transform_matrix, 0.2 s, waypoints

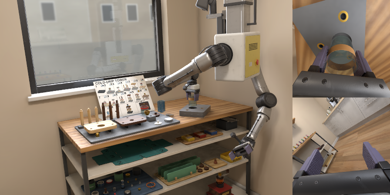R -98 238 682, -7 100 5, 85 8 -52, 94. L 337 -24 909, 0 -1 -100, 98 -19 0, 57. Base. Camera -623 1682 1344, 62 -76 -21, -78 -62 -6
right matrix: 0.524 0.849 -0.068 -0.098 -0.006 0.083 0.997 0.238 0.852 -0.522 0.048 0.682; gripper: 0.094
left matrix: 0.191 0.982 0.000 0.337 0.982 -0.191 -0.005 -0.024 -0.005 0.001 -1.000 0.909; gripper: 0.057
base: 0.000 0.000 0.000

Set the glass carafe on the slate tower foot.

right matrix: 0.524 0.849 -0.068 -0.098 -0.006 0.083 0.997 0.238 0.852 -0.521 0.049 0.682
left matrix: 0.191 0.982 -0.003 0.337 0.982 -0.191 0.003 -0.025 0.003 -0.003 -1.000 0.902; gripper: 0.047
